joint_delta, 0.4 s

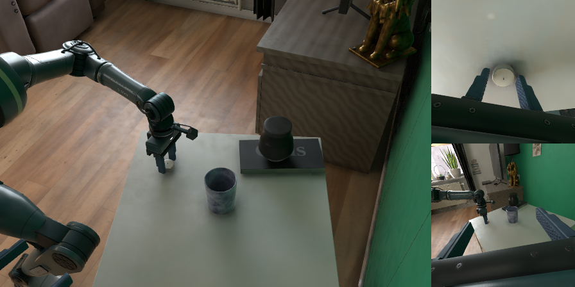R joints 14 26 -11 129 -89 61 -41, 383 -39 748, 21 97 -7, 98 -21 8, 110. L joints -20 66 7 109 -115 84 12, 316 450 469, -1 -2 -100, -4 -100 2, 48. Torso joints 65. Camera 799 -224 1357, -31 64 -71, 91 40 -3

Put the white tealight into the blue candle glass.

L501500499500500500500481
